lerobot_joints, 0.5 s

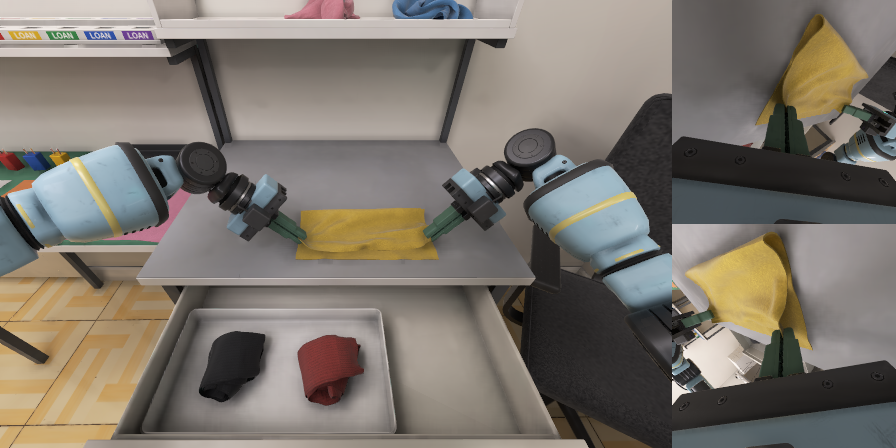R joints 99 27 -41 59 95 -99 27, 634 -188 151, -16 68 -71, -9 -73 -68, 2. L joints 120 32 -91 74 125 -58 44, 630 74 148, -1 -71 -71, 27 -68 68, 2. Torso joints 262. Base. Head 0 42. Camera 241 0 527, 74 0 -67, 0 -100 0
{"right_j1.pos": 99.2, "right_j2.pos": 27.5, "right_j3.pos": -41.1, "right_j4.pos": 58.6, "right_j5.pos": 95.3, "right_j6.pos": -99.1, "right_j7.pos": 26.7, "right_grip.pos": 2, "left_j1.pos": 120.2, "left_j2.pos": 32.2, "left_j3.pos": -91.4, "left_j4.pos": 74.1, "left_j5.pos": 125.3, "left_j6.pos": -57.7, "left_j7.pos": 44.1, "left_grip.pos": 2, "t1.pos": 261.6, "forward.pos": 0.0, "left.pos": 0.0, "turn_left.pos": 0.0, "pan.pos": 0.1, "tilt.pos": 42.0}

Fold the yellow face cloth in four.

{"right_j1.pos": 95.0, "right_j2.pos": 30.9, "right_j3.pos": -39.4, "right_j4.pos": 67.2, "right_j5.pos": 96.9, "right_j6.pos": -98.6, "right_j7.pos": 29.8, "right_grip.pos": 3, "left_j1.pos": 120.0, "left_j2.pos": 34.7, "left_j3.pos": -91.9, "left_j4.pos": 80.3, "left_j5.pos": 123.5, "left_j6.pos": -55.1, "left_j7.pos": 47.2, "left_grip.pos": 0, "t1.pos": 261.6, "forward.pos": 0.0, "left.pos": 0.0, "turn_left.pos": 0.0, "pan.pos": 0.1, "tilt.pos": 41.9}
